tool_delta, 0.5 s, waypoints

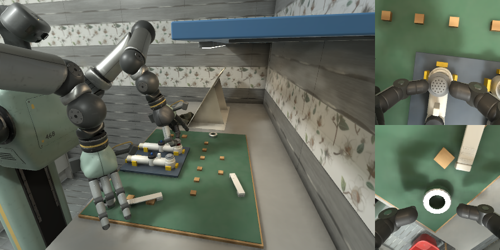R -216 360 411, 1 100 0, 55 0 -83, 44, tips 0 -32 129, 23 103 129, 0 30 131, -23 98 133. L -44 328 666, 39 92 3, -16 10 -98, 22, tips 0 22 129, 23 -82 143, 0 -18 131, -23 -83 143. Base. Camera 397, -1 37 93, 100 2 0

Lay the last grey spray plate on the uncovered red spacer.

R501501518500500500501t500499500i500500500m500500500r500504496 L497501508500500500485t500497498i500500500m500506497r500500500 B500500500
